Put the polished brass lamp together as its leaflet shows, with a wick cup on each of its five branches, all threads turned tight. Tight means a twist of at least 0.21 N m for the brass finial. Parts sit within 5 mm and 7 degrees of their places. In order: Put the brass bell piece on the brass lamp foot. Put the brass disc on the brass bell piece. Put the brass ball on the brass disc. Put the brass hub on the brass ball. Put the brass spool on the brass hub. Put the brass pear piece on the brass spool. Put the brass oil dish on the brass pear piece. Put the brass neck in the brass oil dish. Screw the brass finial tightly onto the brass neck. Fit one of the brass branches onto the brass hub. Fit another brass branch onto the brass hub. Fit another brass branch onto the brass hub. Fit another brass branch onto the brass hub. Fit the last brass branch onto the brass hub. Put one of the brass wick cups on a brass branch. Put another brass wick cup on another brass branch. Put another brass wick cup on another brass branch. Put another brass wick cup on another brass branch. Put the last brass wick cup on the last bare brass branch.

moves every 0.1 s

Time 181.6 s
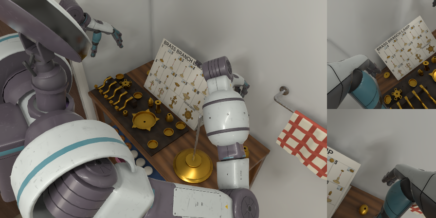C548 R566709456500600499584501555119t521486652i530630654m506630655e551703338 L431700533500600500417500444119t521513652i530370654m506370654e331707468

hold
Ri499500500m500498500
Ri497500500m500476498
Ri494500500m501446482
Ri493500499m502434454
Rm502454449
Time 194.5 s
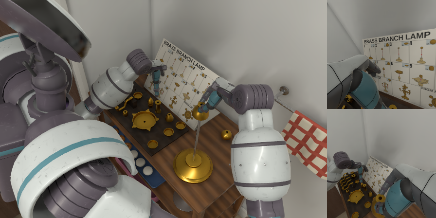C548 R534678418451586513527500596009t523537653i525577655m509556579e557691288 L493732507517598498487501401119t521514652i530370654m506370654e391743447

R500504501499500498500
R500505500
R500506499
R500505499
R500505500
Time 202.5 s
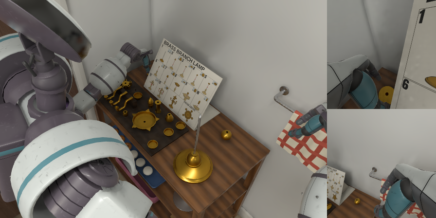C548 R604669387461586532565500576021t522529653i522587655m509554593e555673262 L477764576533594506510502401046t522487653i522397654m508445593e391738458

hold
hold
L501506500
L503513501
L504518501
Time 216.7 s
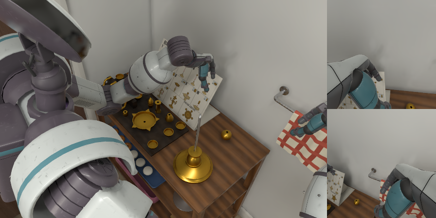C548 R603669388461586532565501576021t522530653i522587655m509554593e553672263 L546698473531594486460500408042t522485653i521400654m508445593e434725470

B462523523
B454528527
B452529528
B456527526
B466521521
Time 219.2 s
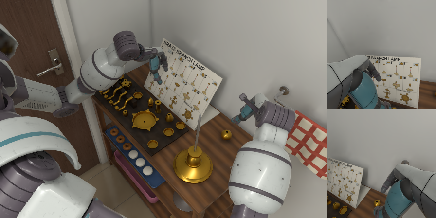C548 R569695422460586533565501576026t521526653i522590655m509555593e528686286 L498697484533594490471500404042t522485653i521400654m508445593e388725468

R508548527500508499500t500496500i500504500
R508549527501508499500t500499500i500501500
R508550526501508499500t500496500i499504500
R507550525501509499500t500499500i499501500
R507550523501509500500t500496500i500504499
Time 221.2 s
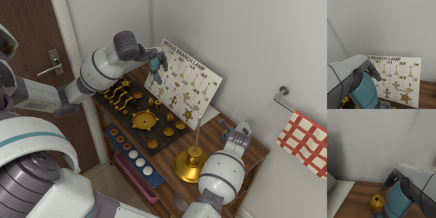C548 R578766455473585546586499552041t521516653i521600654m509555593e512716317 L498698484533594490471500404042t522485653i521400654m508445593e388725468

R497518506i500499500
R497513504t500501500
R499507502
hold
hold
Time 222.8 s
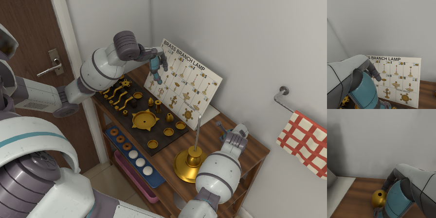C548 R577772457474585546586499551028t521523653i522590654m509554590e510717320 L498698484533594490471500404042t522485653i521400654m508445593e388725468

Rm500500496
R500499500t502524495i503478495m500500496
R500493500m500500496
R500486500m500500496
R500477499500498500500m500500496
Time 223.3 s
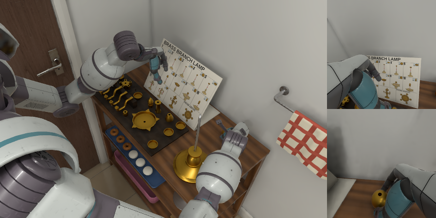C548 R577769457474585545586499552027t521524653i522589654m509554584e511717319 L498697484533594490471500404042t522485653i521400654m508445593e388725468

R498471497500495500500
R496461494500490500500m500500497
R494453491500487500500
R493446489500485501500m500501498
R490446488500483501500e521473487
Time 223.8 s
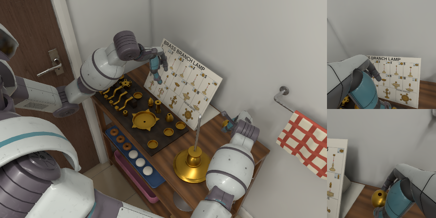C548 R574746452465585539573499568027t521524653i522589654m509555580e518709313 L498697484533594490471500404042t522485653i521400654m508445593e388725468

R489445488500482501500e520473489
R487446487500481501500e518476492
R484447486500481501500e516478494
R483448485500482501500
R481448483500482501500
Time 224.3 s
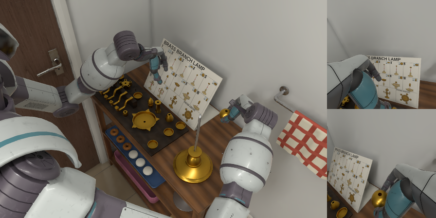C548 R565719444455585526548498588028t521524653i522589654m509555579e527696308 L498697484533594490471500404042t522485653i521400654m508445593e388725468

R478452481500482501500
R475453480500482502500
R473455479500483502500
R471457477500484501500
R470459476499484501500
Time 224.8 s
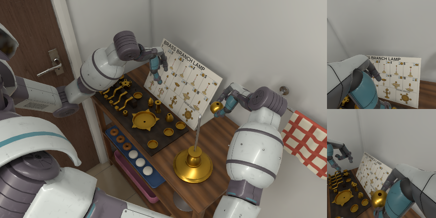C548 R551696432449585512520498598028t521524653i522589654m509555579e531688304 L498698484533594490471500404042t522485653i521400654m508445593e388725468

R469461475499485501500
R468465475500487501500
R471472476500490501500e503489486
R476479480499492502500e502491488
R484490487499494502500
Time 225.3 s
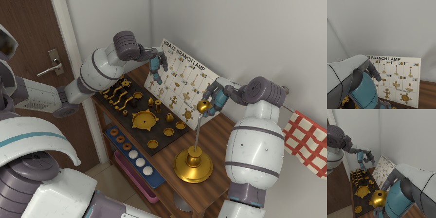C548 R536681420448585501501499600028t521524653i522589654m509555579e533682297 L498697484533594490471500404042t522485653i521400654m508445593e388725468

R491501493
hold
hold
R500498500
hold
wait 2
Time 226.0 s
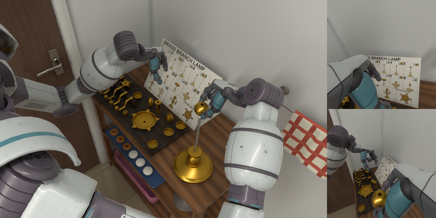C548 R535682419447585500499499600028t521524653i522589654m509555579e533683296 L498697484533594490471500404042t522485653i521400654m508445593e388725468

R500501500
R499503500501500500500
R499505500501500499500
R499505500
R499505500
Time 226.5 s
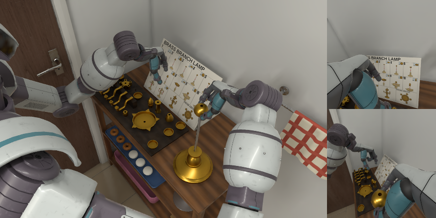C548 R534684419448585501499498600028t521524653i522589654m509555579e532684295 L498698484533594490471500404042t522485653i521400654m508445593e388725468

R500505500
R500505500
R500504500
R500505499
R500504499
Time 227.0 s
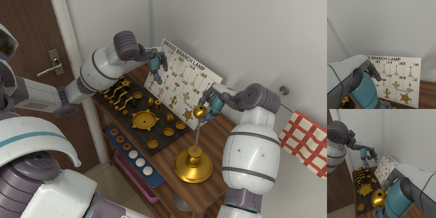C548 R534687419447585501499498600028t521524653i522589654m509555579e531685294 L498697484533594490471500404042t522485653i521400654m508445593e388725468

R500502500
Rt503523495m500501499
hold
hold
R500513500
R500528500
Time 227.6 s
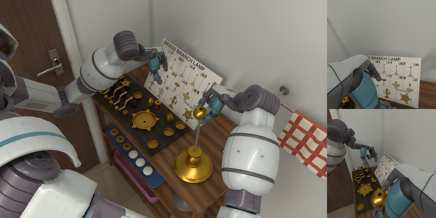C548 R534689419448585501499498600028t521524653i522589654m509556579e531686294 L498697484533594490471500404042t522485653i521400654m508445593e388725468

R500543500
R500549500
R500555500
R500556500
R499556500
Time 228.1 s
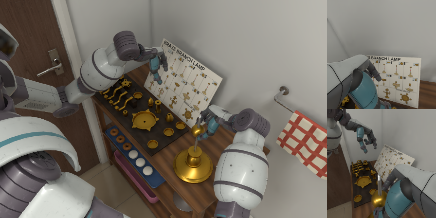C548 R534716419447585501499498600028t521524653i522589654m509556579e524696291 L498698484533594490471500404042t522485653i521400654m508445593e388725468

R500554500
R499548500e489513498
R499539500e492510499
R500527500
R500518499
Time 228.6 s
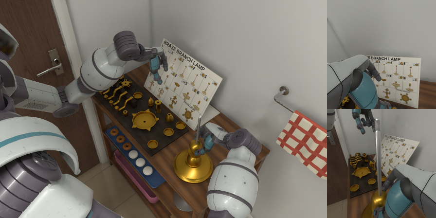C548 R534740419447585501499498600028t521524653i522589654m509556579e519703291 L498698484533594490471500404042t522485653i521400654m508445593e388725468

R500507500
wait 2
R499500500t502518497i502483497
Rt501506499i501494499
Rt500499500i500501500
hold
Rt500499500
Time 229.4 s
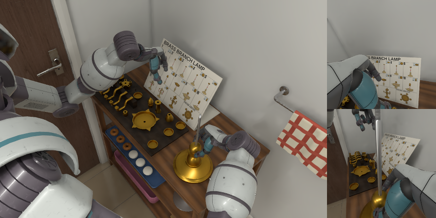C548 R534742419447585501499498600031t521522653i522592654m509556579e518703291 L498698484533594490471500404042t522485653i521400654m508445593e388725468

R500500500i500501500
Rt501497500i500502500
Rt501493500i500507500m500499504
Rt500494500m500498508
Rt500497500m500498509
Rm500500509 L500500500
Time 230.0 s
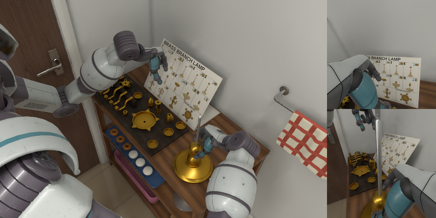C548 R534742419447585501499498600040t522516653i522598654m509554587e518703291 L498698484533594490471500404042t522485653i521400654m508445593e388725468

hold
Rm500501504
hold
hold
Re504494498
Re511483494
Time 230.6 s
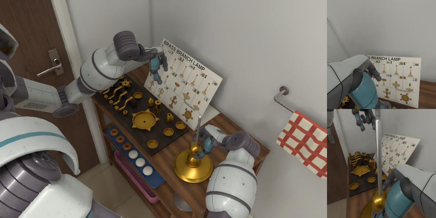C548 R534742419447585501499498600040t522516653i522599654m509555593e519703291 L498698484533594490471500404042t522485653i521400654m508445593e388725468

Re516475492
Re516473492
Re515474493
R500499500501500500500e514474495
Re514475496
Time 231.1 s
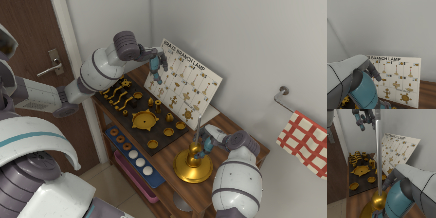C548 R534742419448585501499498600040t522516653i522599654m509555593e527689288 L498698484533594490471500404042t522485653i521400654m508445593e388725468

Re513475497
Re512476499
Re511476500
Re511477500
Re510478501
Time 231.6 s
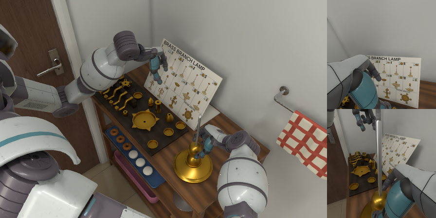C548 R534742419448585501499498600040t522516653i522599654m509555593e533676287 L498698484533594490471500404042t522485653i521400654m508445593e388725468

R500500500e510478502
Re508480502
hold
hold
hold
R500500500
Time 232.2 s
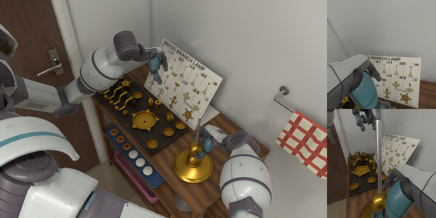C548 R534742419447585501499498600040t522516653i522599654m509555593e536669288 L498698484533594490471500404042t522485653i521400654m508445593e388725468

hold
R501499500 L499501500
R504491500 L494507499500499500500
R508482500 L488515498500498500500
R512475503e505488503 L479526498500496500500
R514471510500500499500i500501500 L473535497500494500500
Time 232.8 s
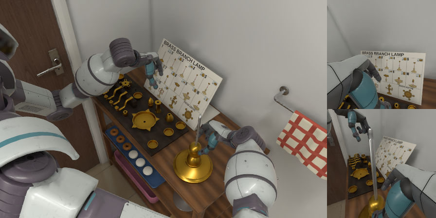C548 R538734420448585501499498600040t522516653i522599654m509555593e537666288 L492706483533594492475500403042t522485653i521400654m508445593e381728466

R516470524500499498500 L468540497500493500500
R515471538 L465540497500493500500
R511472547499499498500 L463539497500493500500e449514483
R506474551i500501500 L461536497500493500500e448510484
R499476552500499497500 L458533495500493500500e448508481
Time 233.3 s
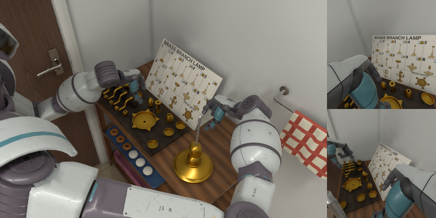C548 R544720442450587500497498600041t522516653i522600654m509555593e542663306 L472726481535594496488501401042t522485653i521400654m508445593e355737456

R493476552e506490545 L457530492500493500500e448506479
R487477551500500497500e505489544 L456528488500494500500e448503477
R483479550500500496500t500499500e502490543 L457527486500494501500e449500476
R477482549e500492541 L460529483499494501500e452498475
R475482548501500497500e499490541 L465528483500495500500
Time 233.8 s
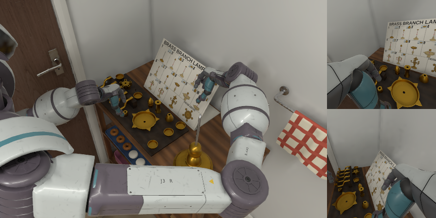C548 R535708469454589499496499600042t522515653i522600654m509555593e544658330 L450741474535594500499500400042t522485653i521400654m508445593e328738443

R472485547501499497500e498491540 L473525486500497501500
R468485546501499497500i500501500e496491540 L482518491500498501500
R466488545e494492539 L492509496
R464491543500500498500e492492539 L497503499
R462494541500500498500e491493538
